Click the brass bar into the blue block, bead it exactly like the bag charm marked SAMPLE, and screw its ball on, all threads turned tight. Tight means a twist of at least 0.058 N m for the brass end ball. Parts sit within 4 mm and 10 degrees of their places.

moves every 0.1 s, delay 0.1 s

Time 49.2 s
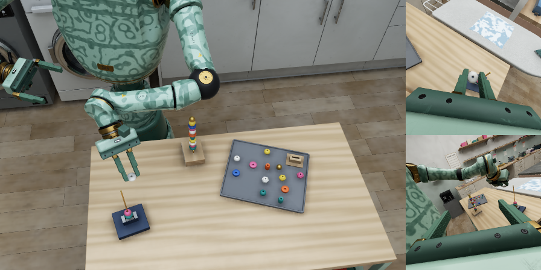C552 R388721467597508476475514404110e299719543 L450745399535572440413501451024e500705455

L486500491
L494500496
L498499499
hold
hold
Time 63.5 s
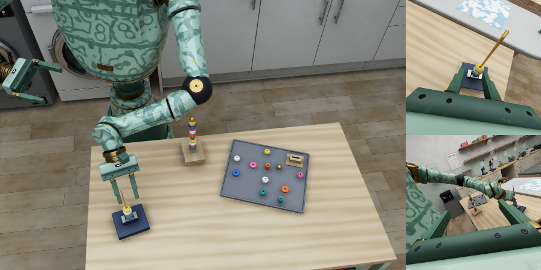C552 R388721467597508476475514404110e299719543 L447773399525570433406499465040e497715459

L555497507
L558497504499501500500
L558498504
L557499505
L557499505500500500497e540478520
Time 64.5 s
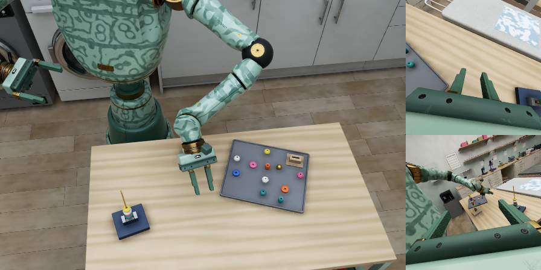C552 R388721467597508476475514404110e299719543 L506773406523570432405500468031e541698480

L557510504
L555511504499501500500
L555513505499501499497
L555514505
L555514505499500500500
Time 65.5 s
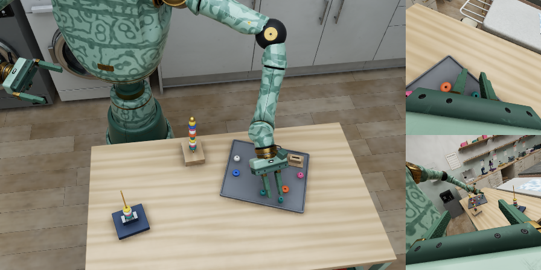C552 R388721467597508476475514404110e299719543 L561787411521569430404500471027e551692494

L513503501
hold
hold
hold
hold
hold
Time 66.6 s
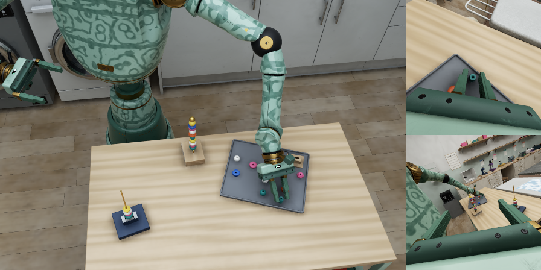C552 R388721467597508476475514404110e299719543 L566795410521568430404500471025e549699493

hold
hold
L500499500500501500488
hold
L500500500500500500500
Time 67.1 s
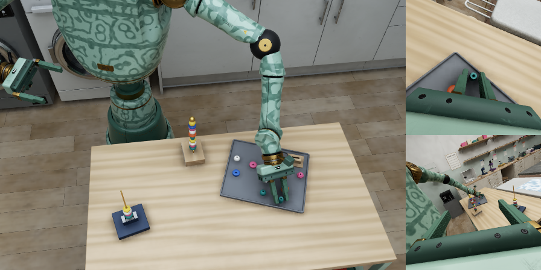C552 R388721467597508476475514404110e299719543 L566796410521568430404500472017e548701493

hold
hold
hold
L500490501
L498479500
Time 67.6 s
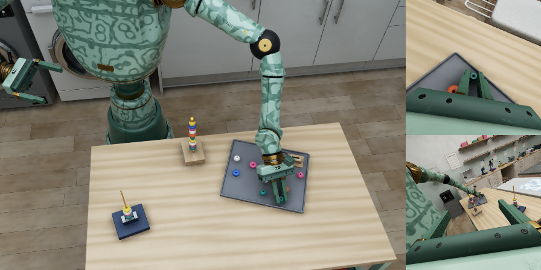C552 R388721467597508476475514404110e299719543 L566796411521568430404500471017e548701493

L491469499
L480467498500499500500
L466471497501498500500
L454477496501498500500
L449481495501498500500
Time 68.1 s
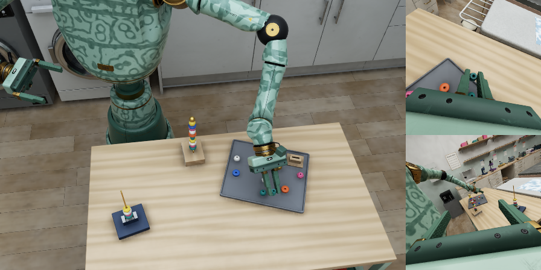C552 R388721467597508476475514404110e299719543 L555781409522568430405500469017e552690495

L449481494500498500500e496498490
L448481494500498500500
L448481493500498500500
L448482494501498500500
L449482494501498500500
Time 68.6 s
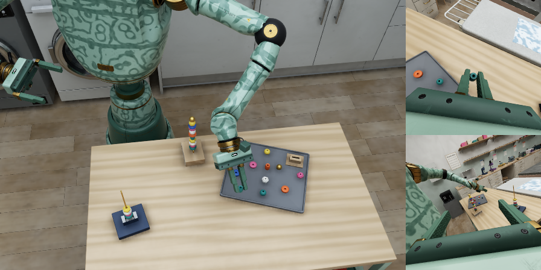C552 R388721467597508476475514404110e299719543 L528771406525568431406500466017e550689490

L448481494500498500500
L448481494500498500500
L449481494500498500500
L450481494500498500500
L449481494500498500500
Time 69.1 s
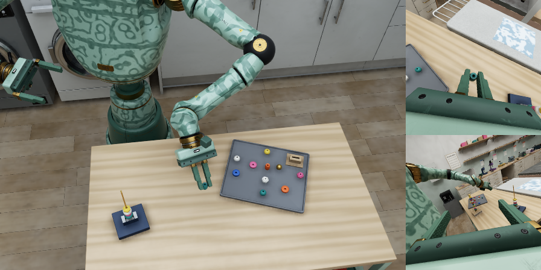C552 R388721467597508476475514404110e299719543 L501761402528568433407500462017e542694479

L449481494500498500500e468508471
L449481494500497500500e465506471
L449481494
L449481494500498500500
L449482494500498500500
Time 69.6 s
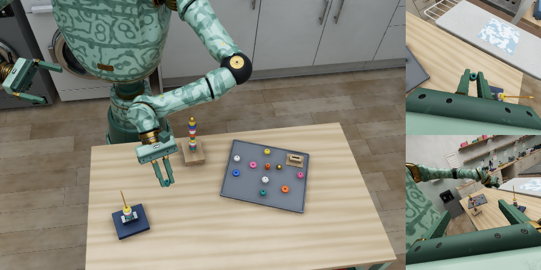C552 R388721467597508476475514404110e299719543 L474751399531568434409500458017e525699464

L449483494500498500500
L451487495500498500500
L456491496500498500500
L463495497500498500500
L474497497
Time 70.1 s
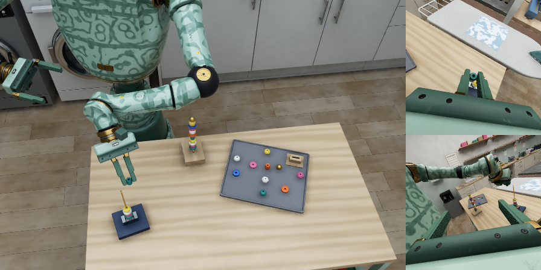C552 R388721467597508476475514404110e299719543 L449744396534568435411500454017e501701454

L484498498
L492499500
hold
hold
L501500500500499500500
hold
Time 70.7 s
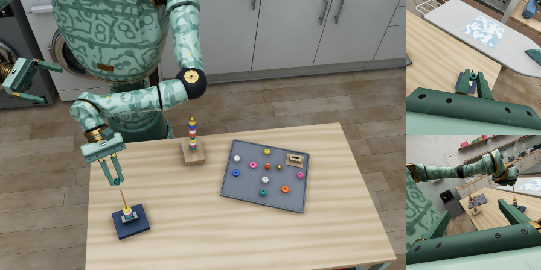C552 R388721467597508476475514404110e299719543 L443744395534568435411500454017e493702452

hold
hold
L503501494
L506502488
L508503487
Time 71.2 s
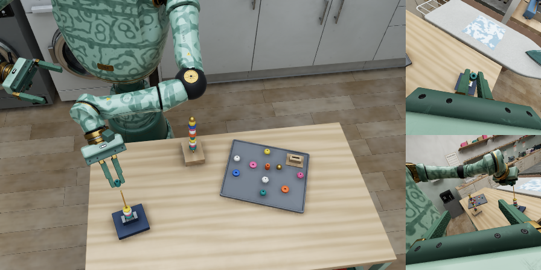C552 R388721467597508476475514404110e299719543 L443744393535568436412500453017e493702452

L507504490
L504506495
L501509498
L500514500
L500519500
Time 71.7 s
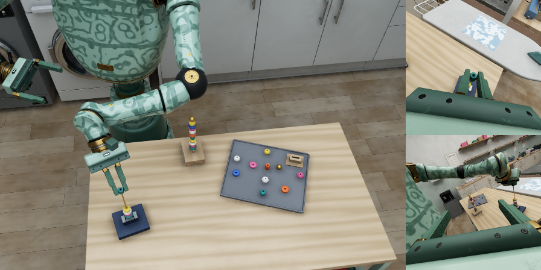C552 R388721467597508476475514404110e299719543 L445748389535568436412500453016e493702452

L500528500
L500535500
L500537500e494511504
L500535500e493510503
L500528500
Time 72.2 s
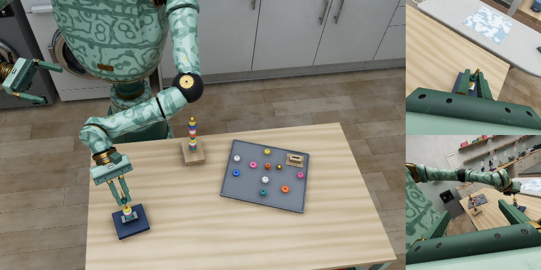C552 R388721467597508476475514404110e299719543 L446764389535568436412500453017e490707454

L500519500
L500510500
hold
hold
hold
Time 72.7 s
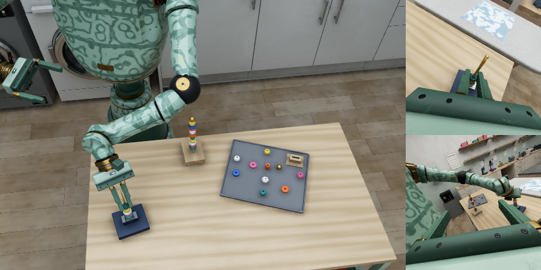C552 R388721467597508476475514404110e299719543 L445771389534568435412500453016e488710455

L500502501501500501524
hold
hold
hold
L500497501
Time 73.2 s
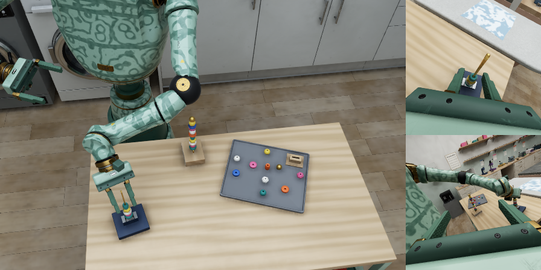C552 R388721467597508476475514404110e299719543 L445772389534569436412500453040e488710455

L497493507
L494488515
L498485522
L509485524500499499500
L529494516500498499500
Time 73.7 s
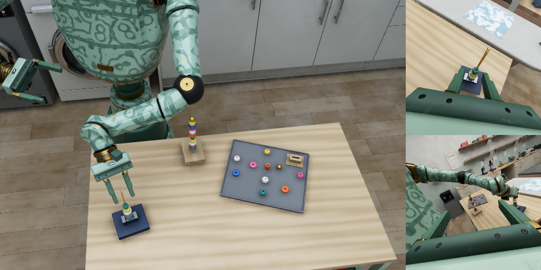C552 R388721467597508476475514404110e299719543 L444766396534569436412500453040e491710455

L547505506
L557511500500498500500
L558510498500498500500
L556509499500498500500e540489513
L557509499500498500500e537488514
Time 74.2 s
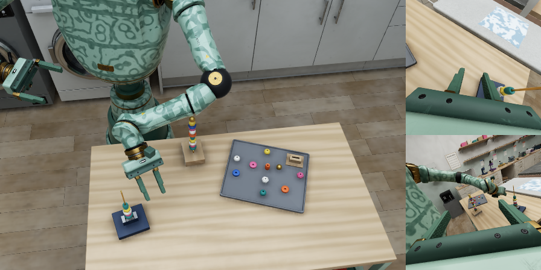C552 R388721467597508476475514404110e299719543 L470769399536569437413500451040e511709460

L556510500500498500500e535489516
L556511502500498500500e533490518
L556510504500498500500
L556509506500498500500
L556510509500498500500
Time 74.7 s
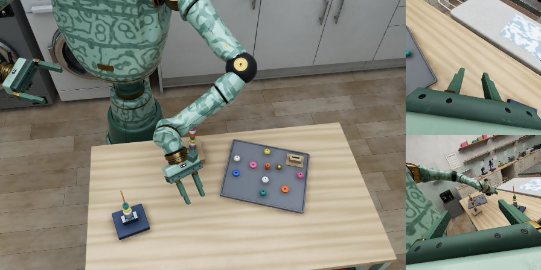C552 R388721467597508476475514404110e299719543 L499775400538569438415500448040e529703469

L555510510
L555510512500498500500
L554509514
L554509516500498500500
L554509517
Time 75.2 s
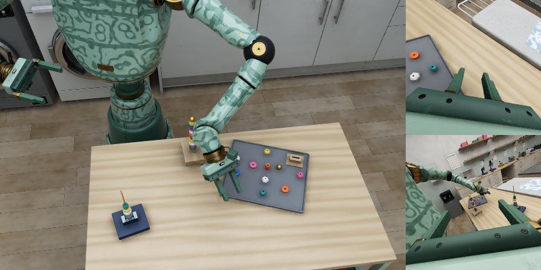C552 R388721467597508476475514404110e299719543 L528780406540569439416500445040e542698481

L553510519500498500500
L553510519499498500500
L552510519499498500500
L551509519
L545507516500499500500
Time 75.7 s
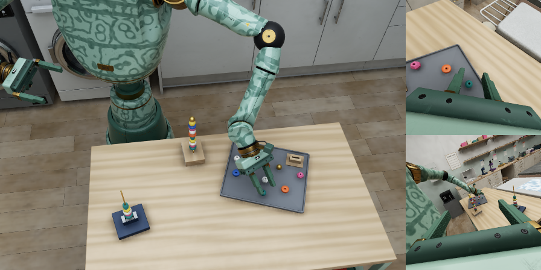C552 R388721467597508476475514404110e299719543 L556786416542569440418500443040e550693491

L537506513500499500500
L526505510500499500500
L517503507500499500500
L508501504
L503500502
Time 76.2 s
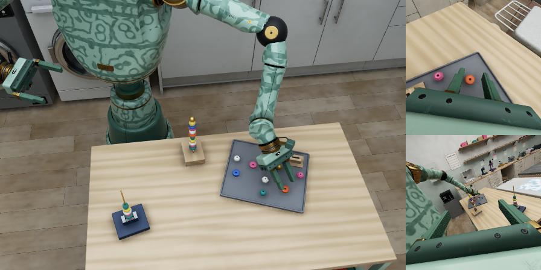C552 R388721467597508476475514404110e299719543 L571789422542569441419500442040e552691495

hold
hold
hold
L500509500
L500518499
L500519499
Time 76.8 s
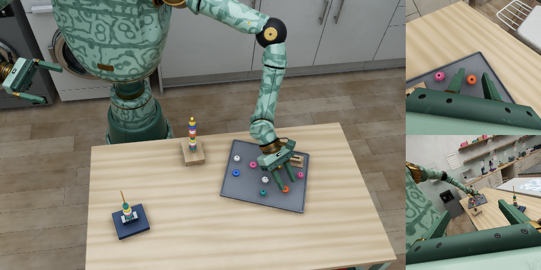C552 R388721467597508476475514404110e299719543 L572791422542569441419500442040e552692495

L500515500e493509491
L500508501e496504494
hold
hold
L500499500500500500481
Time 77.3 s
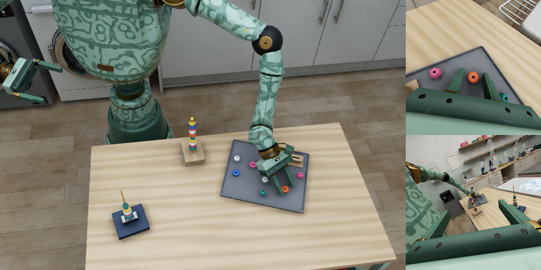C552 R388721467597508476475514404110e299719543 L572797422542569441419500442040e549697492

hold
hold
hold
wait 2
L500489501
L498478500
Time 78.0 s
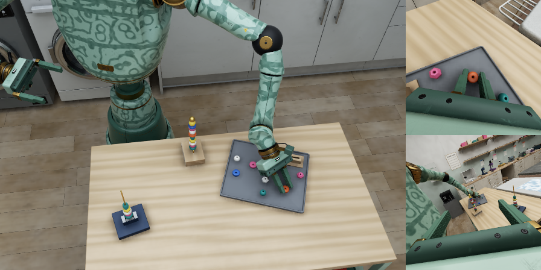C552 R388721467597508476475514404110e299719543 L572796422542569441419500442025e549696492

L489469498
L477467496
L463470493500501500500
L452477490501502500500
L446480489501502500500
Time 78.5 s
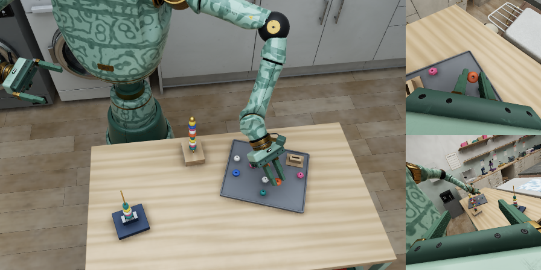C552 R388721467597508476475514404110e299719543 L560781419542569441418500442025e553688496

L446482489500502500500
L447481489500502500500
L447481490
L447482490500502500500
L446482489500502500500
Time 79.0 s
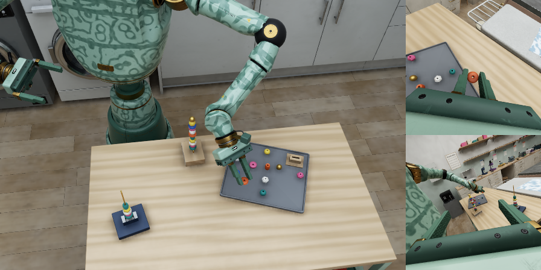C552 R388721467597508476475514404110e299719543 L532771414540569440417500444025e550690490

L446481489500502500500e483508475
L448481490
L447480489500502500500
L447481489
L446481490500502500500
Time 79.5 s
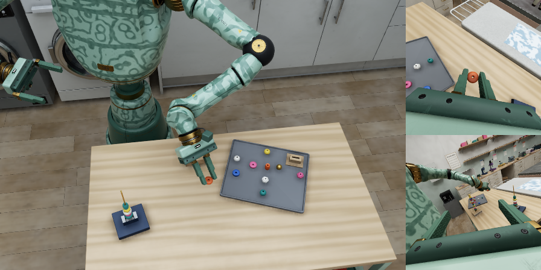C552 R388721467597508476475514404110e299719543 L504761407538569438415500447025e541694478

L447481490500502500500
L447481490
L447480489500501500500
L447481490500502500500e460501474
L446481490500502500500
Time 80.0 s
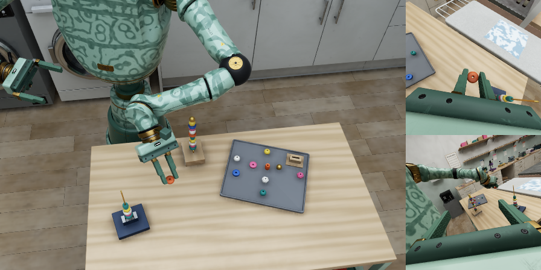C552 R388721467597508476475514404110e299719543 L476751402537569438414500449025e524699463

L446483490500502500500
L448486490500502500500
L454490491500502500500
L461494493
L473497495500502501500
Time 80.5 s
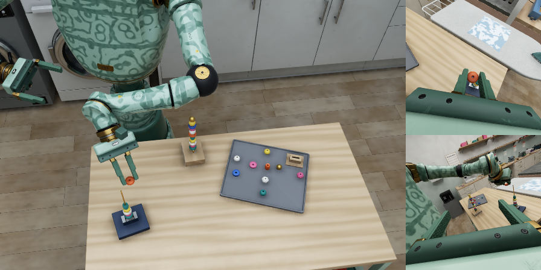C552 R388721467597508476475514404110e299719543 L449744396535569437412501452025e501699453

L482499497
L492500499
L497499500499500500500
hold
L501500501
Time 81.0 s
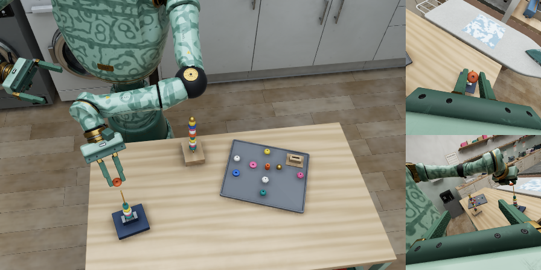C552 R388721467597508476475514404110e299719543 L442743395534569436412500453025e493699451

hold
hold
hold
L504500494
L507502488
L507504488
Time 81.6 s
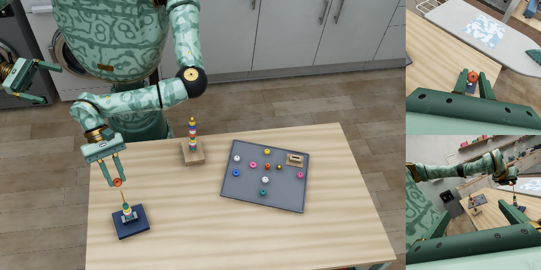C552 R388721467597508476475514404110e299719543 L443744394534569436412500453025e493699451

L505506492
L503508496
L501510499
L500517501
L500524501
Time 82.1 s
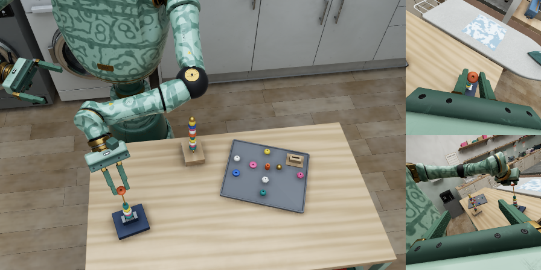C552 R388721467597508476475514404110e299719543 L445747390534569436412500453025e494700451

L500531500
L500534500
L500529500500500500500
L500521501
L500510501
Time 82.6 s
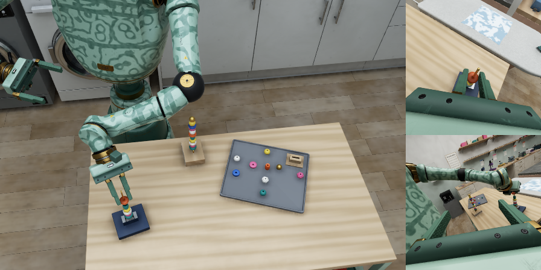C552 R388721467597508476475514404110e299719543 L445763390534569436412500453024e491706453

L500503501
hold
hold
L500500500500500500516
hold
hold
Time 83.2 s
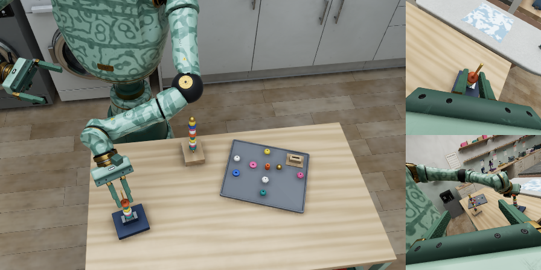C552 R388721467597508476475514404110e299719543 L445765390534569436412500453029e490708454

hold
L498498506
L493496514
L497496522e506500501
L508497526
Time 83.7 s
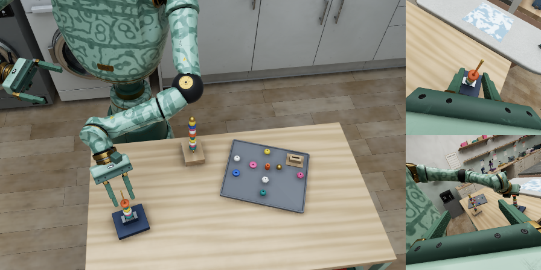C552 R388721467597508476475514404110e299719543 L444765393534569436412500453040e490708454

L527499523
L545502515500500500500
L556504510500500499497
L558504508
L558504508500501500497
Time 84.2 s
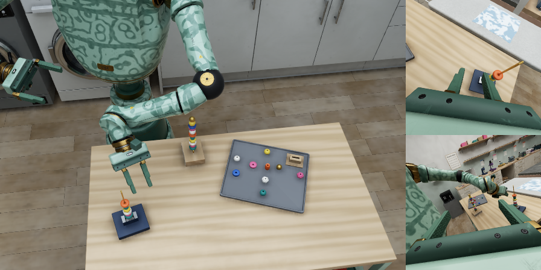C552 R388721467597508476475514404110e299719543 L460765403534569436411500454039e508707458

L557504509
L557503510
L558502511501501500500
L556502512e539479528
L556502513501501500500e536478530
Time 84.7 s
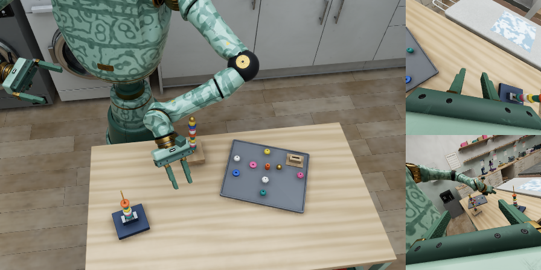C552 R388721467597508476475514404110e299719543 L490767408532569435411500455036e533700471

L555502514501501501497e533479533
L555504516501501501500e530480535
L554506520501502500500e526480535
L550509526501502500500
L542513532501500501500
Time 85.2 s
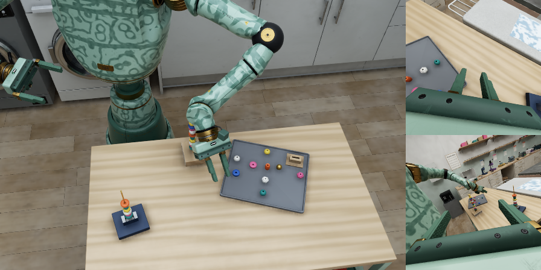C552 R388721467597508476475514404110e299719543 L519769416530571436409500458033e549689488

L534519539501498501500
L523524545500495500497
L512527548500494499500
L503527545500494499500
L497524538500495500500
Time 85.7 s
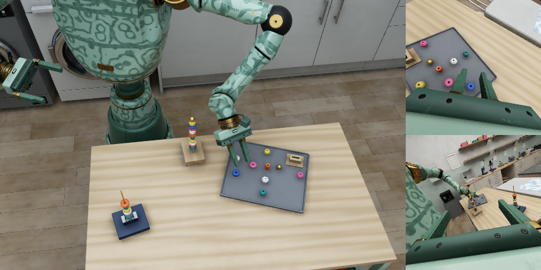C552 R388721467597508476475514404110e299719543 L534779438532572438411500454030e555685499

L496518529500496500500
L496512521
L498507512
L499503505500499500500
hold
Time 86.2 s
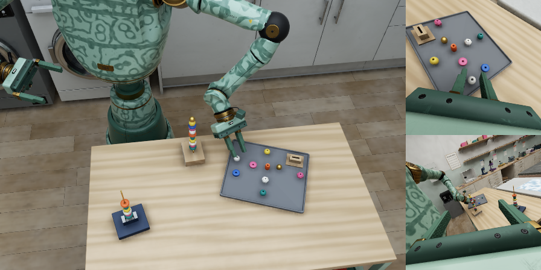C552 R388721467597508476475514404110e299719543 L533788452536572440414500449030e554690498

hold
hold
hold
L499509498
L498518497
L498519498
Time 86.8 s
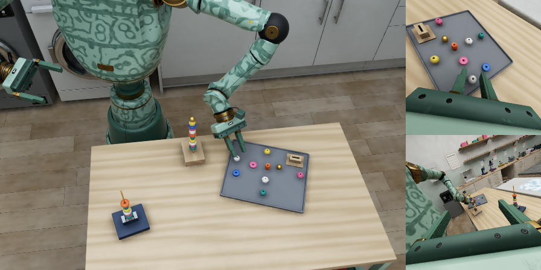C552 R388721467597508476475514404110e299719543 L533789452536572440415500448030e553691498

L499514499
L499508501
hold
hold
L500499500501500500488
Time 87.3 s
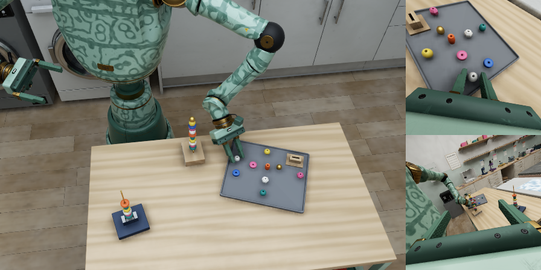C552 R388721467597508476475514404110e299719543 L532796451536572440415500448030e551696495

hold
hold
hold
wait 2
L501490500
L501478498
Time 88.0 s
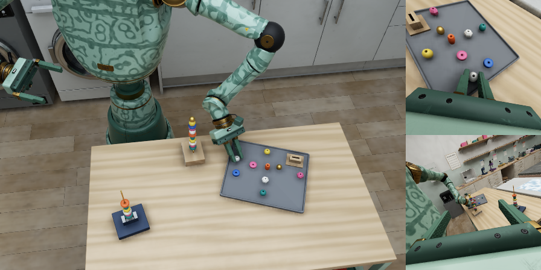C552 R388721467597508476475514404110e299719543 L532796451536572441415500448020e551696495

L500468491500502500500
L499464481501506501500
L499465467503510502500
L497468456503512502500
L489470455503512501500
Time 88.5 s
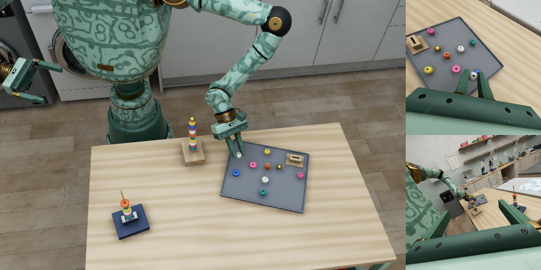C552 R388721467597508476475514404110e299719543 L532780443531574440411500455020e555685501

L479470458502510501500
L466473466
L458476475499499500500
L452478481498496499500e484513467
L450479483498496499500e479514463
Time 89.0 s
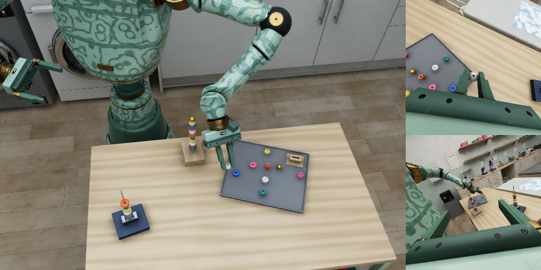C552 R388721467597508476475514404110e299719543 L519766423523576438406500466020e553685495

L449479483498496499500
L450481485498496499500
L450480485498496499500
L450480485498495499500
L449480484498495499500
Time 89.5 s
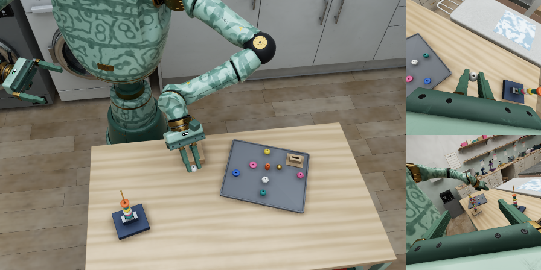C552 R388721467597508476475514404110e299719543 L493755414529573438409500459020e540693476

L449480484498496499500
L449482485
L448484486500499500500e452500471
L447487485501499501500
L449490483502499501500
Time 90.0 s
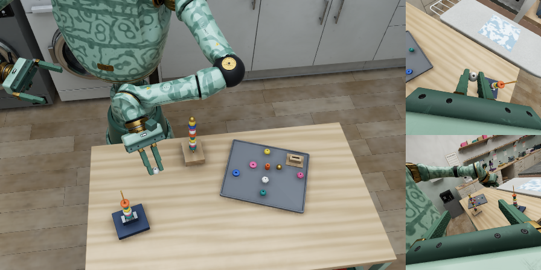C552 R388721467597508476475514404110e299719543 L466746405533571438412500453020e517696458

L456494483501500501500
L465496484
L476499488
L485499491
L493499496
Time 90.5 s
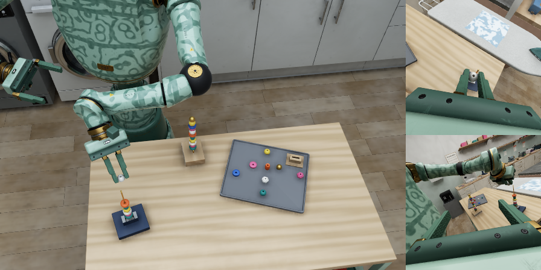C552 R388721467597508476475514404110e299719543 L444743397534572440412501452020e495696450

L498499499
L501500500
hold
hold
hold
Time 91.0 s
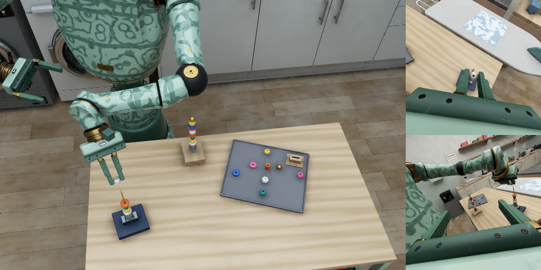C552 R388721467597508476475514404110e299719543 L443743395533572439412500452020e493696450

L504501494
L507502488
L507503487
L505504490
L503506494
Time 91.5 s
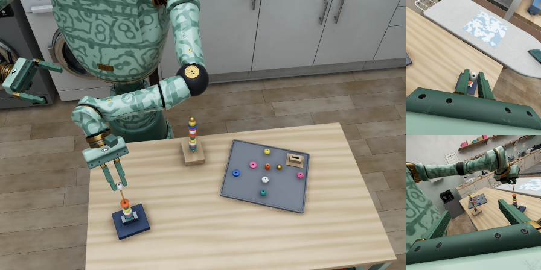C552 R388721467597508476475514404110e299719543 L445744391533572439412500452020e494696450

L502509499
L500514501
L500520501
L500527500
L501532500
